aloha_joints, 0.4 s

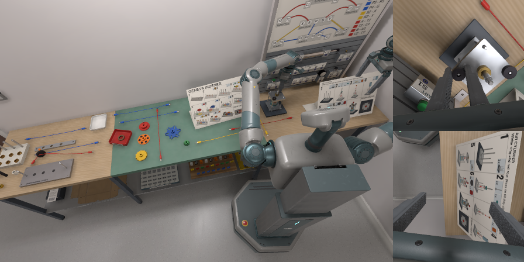R joints 141 65 -112 99 -65 111 -56, 486 -464 346, 0 0 -100, 100 1 0, 128. L joints 107 -1 -104 63 -69 85 -57, 672 -85 157, 0 0 -100, -88 48 0, 25. Torso joints 604. Base. Camera -381 449 1192, 58 6 -82, -1 -100 -8
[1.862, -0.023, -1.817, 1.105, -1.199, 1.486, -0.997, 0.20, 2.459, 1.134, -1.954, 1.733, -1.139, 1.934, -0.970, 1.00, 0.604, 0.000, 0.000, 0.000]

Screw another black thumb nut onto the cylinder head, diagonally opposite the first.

[1.810, -0.017, -1.720, 1.090, -1.287, 1.546, -2.002, 0.00, 2.457, 1.133, -1.955, 1.730, -1.141, 1.933, -0.974, 1.00, 0.604, 0.000, 0.000, 0.000]
